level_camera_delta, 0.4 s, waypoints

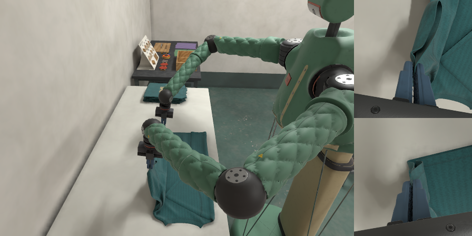R -79 858 1266, -9 100 1, 99 9 -5, 3. L -115 766 796, -9 100 1, 99 9 -6, 4. Base. Camera 936, 1 54 84, 100 -1 0

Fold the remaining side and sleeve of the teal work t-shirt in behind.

R508500500500500506498 L522501499500500506496 B501499500
